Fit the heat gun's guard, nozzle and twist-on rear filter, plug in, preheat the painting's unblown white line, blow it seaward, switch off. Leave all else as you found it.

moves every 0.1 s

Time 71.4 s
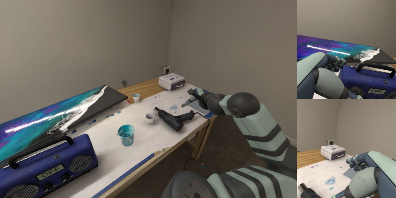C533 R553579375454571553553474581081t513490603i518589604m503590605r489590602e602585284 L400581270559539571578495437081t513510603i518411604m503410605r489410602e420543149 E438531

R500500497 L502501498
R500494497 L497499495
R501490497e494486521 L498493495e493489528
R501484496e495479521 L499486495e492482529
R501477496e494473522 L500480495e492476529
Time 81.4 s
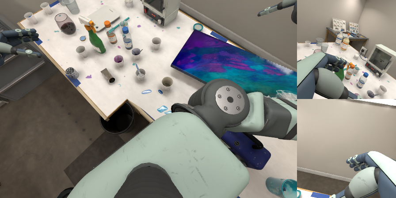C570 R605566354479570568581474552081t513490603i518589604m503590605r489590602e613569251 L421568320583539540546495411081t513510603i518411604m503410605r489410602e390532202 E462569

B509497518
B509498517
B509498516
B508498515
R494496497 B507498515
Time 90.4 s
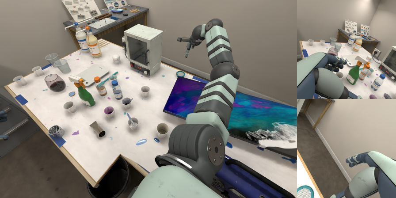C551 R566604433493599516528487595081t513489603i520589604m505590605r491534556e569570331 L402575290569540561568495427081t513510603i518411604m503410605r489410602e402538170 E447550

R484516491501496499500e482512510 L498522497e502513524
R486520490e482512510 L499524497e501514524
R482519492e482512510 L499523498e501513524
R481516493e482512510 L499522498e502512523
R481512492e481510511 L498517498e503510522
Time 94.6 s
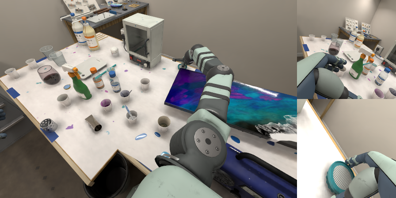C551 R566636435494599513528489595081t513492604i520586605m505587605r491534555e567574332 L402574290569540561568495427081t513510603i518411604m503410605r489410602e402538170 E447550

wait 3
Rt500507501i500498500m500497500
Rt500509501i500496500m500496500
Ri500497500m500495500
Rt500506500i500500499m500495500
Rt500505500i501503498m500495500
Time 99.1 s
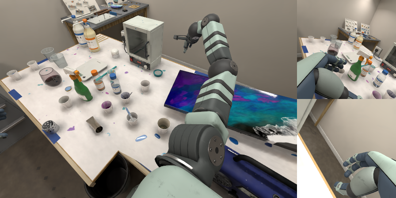C551 R562602431494599513529489595028t513526605i520575605m505557605r491534556e567567332 L403574290569539561567495426081t513510603i518411604m503410605r489410602e402538169 E447550

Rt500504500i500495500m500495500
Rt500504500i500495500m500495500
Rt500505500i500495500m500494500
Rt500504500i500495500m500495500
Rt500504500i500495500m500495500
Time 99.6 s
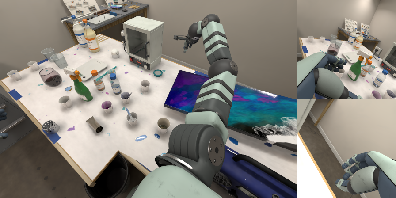C551 R562602431494599513529489595015t513531605i520568605m505550605r491534555e567568332 L403574290569539561568495426081t513510603i518411604m503410605r489410602e402538170 E447550

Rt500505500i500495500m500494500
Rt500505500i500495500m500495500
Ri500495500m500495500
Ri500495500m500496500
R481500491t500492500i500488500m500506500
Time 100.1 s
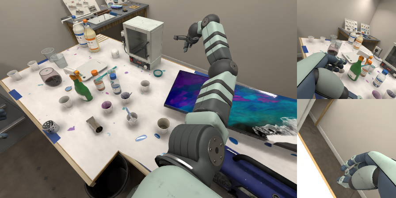C551 R562602431494599513529489595004t513536605i520560605m505544606r491534555e567568332 L403574290569539561568495426081t513510603i518411604m503410605r489410602e402538170 E447550

R468508488499499500500t500489499i500493500m500510499
R455516485497502501500t500486500i500499500m500513500
R449520484496503502500t500487500i500507500m500513500
R450521484496503502500t500487500i500510500m500512500
R453521485496504502500t500488500i500511500m500512500
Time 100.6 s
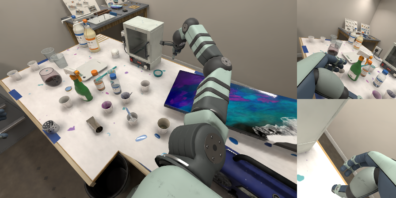C551 R544610428494599510536493593032t513517605i520562606m505562605r491534555e563567334 L403574290569539561568495426081t513510603i518411604m503410605r489410602e402538170 E447550

R455521485496504502500t500488500i500511500m500512500
R456520485496504502500t500488500i500511500m500511500
R459518485496504502500t500488500i500511500m500511500
R465516487496504502500t500488500i500511500m500511500
R474513489497504502500t500488500i500511500m500512500
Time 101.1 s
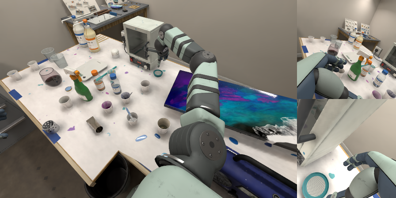C551 R524619424492600505543499590068t513499605i520580606m505579606r491534555e551564339 L403574290569539561568495426081t513510603i518411604m503410605r489410602e402538170 E447550

R486508491t500490499i500509499m500510500
hold
hold
hold
hold
Ri500504499
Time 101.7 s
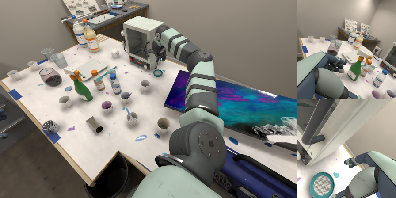C551 R522620424491599505544499590081t513491604i520583606m505587606r491534555e548564340 L403574290569539561568496426081t513510603i518411604m503410605r489410602e402538170 E447550

hold
hold
R498502494
hold
hold
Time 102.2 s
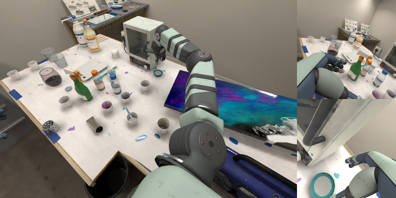C551 R522620424491599505544499590081t513491604i520587605m505587606r491534555e547564340 L403574290569539561568495426081t513510603i518411604m503410605r489410602e402538170 E447550

hold
R497522493
R496541493498500501500
R498545494
R498538494499501501500
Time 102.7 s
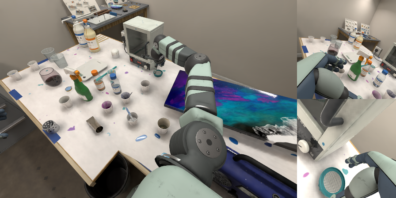C551 R521632424491600504544500590081t513491604i520587605m505587606r491534555e547567340 L403574290569539561568495426081t513510603i518411604m503410605r489410602e402538170 E447550

R499529493
R500521493
R500512493
hold
hold
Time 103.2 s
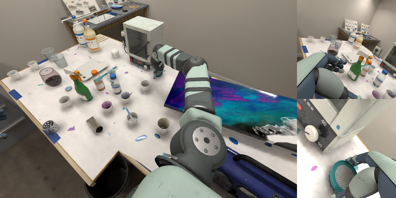C551 R520641424491599505544500590081t513491604i520587605m505587606r491534555e546570341 L403574290569539561568495426081t513510603i518411604m503410605r489410602e402538170 E447550

hold
Rt500506501i500497501m500498500
Rt500507501i500495501m500496500
Rt500507500i500498500
Rt500504500i500502500m500496500
Rt500504500i500504499m500496500
Rt500505500m500496500
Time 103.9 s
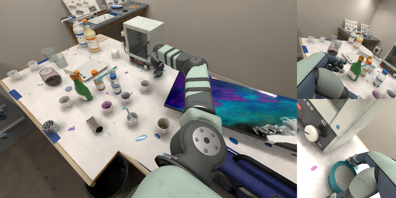C551 R521641424491599504544500590072t513500605i520587605m505582606r491534555e546570341 L403574290569539561568495426081t513510603i518411604m503410605r489410602e402538170 E447550

Rm500496500
Rt500504500m500496500
Rt500505500m500496500
Rt500505500m500495500
Rt500501500i500498501m500500499
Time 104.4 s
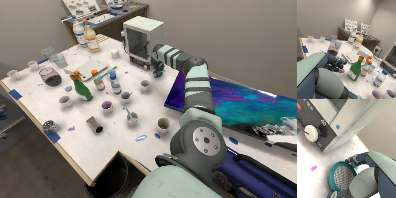C551 R520641424491599504544500590064t513506605i520587605m505577606r491534555e546570341 L403574290569539561568495426081t513510603i518411604m503410605r489410602e402538170 E447550

Rt500510500i499493502m500495500r500500499
Rt501521498i499487503m500490499r500500497
Rt501529495i499485502m500485498
hold
Rt501528494i499486500m500484497r500500498
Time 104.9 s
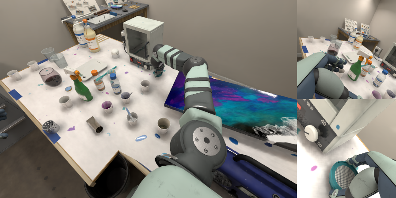C551 R520641424491599504544500590053t513512604i520580607m505574605r491534553e546570341 L403574290569539561568495426081t513510603i518411604m503410605r489410602e402538170 E447550

Ri499486500m500483497r500500498
Rr500500498
Ri499489500r500500498
hold
Rt501527494i499490501r500501498
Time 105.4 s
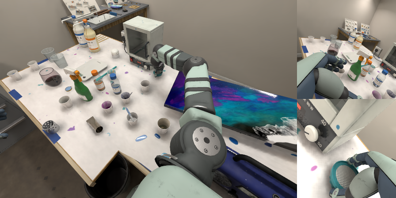C551 R520641424491599504544500590052t513512604i520578606m505574605r492534550e546570341 L403574290569539561568495426081t513510603i518411604m503410605r489410602e402538170 E447550

R500492493
R500477493
R498465490i499489501r500501498
R496462485
R495463481
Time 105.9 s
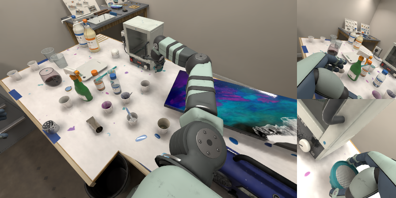C551 R520628423490599505544500590052t513512604i520578606m505574605r491535547e548566340 L403574290569539561567495426081t513510603i518411604m503410605r489410602e402538170 E447550

R495465479499500500500
R495465478
R495466479499500500500
R488465484501499504500e497487499
R497488489499500501500e496492500
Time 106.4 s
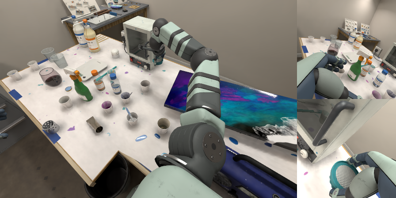C551 R518612416490599505544500590052t513512604i520578606m505574605r491536547e551560338 L403574290569539561567495426081t513510603i518411604m503410605r489410602e402538170 E447550

hold
R503507494
hold
hold
hold
